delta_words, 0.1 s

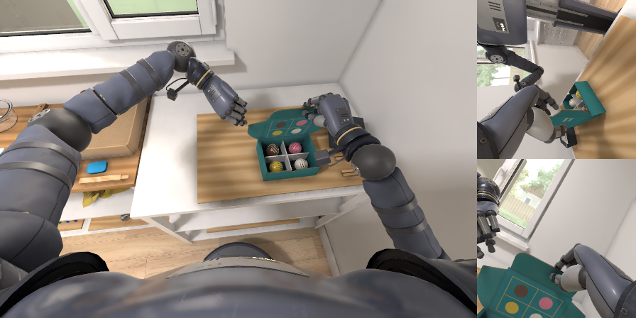R 191 381 386, -29 68 67, -8 -72 69, 0, tips 16 43 124, 17 56 126, 6 44 65, -10 41 58, -21 40 53. L 7 421 406, 66 72 23, -32 -1 95, 20, tips 15 -22 125, 15 -71 126, 6 -43 74, -10 -40 66, -22 -39 60. Base. Camera 638, 0 86 51, 100 0 0

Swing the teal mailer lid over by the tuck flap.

R right 1 down 5 near 6 tipaway 9 tipleft 1t501520491i503478490m500500498r500500499l500501499 L right 0 open 1t500500500i500500500m500500499r500500500l501500499 B500500500
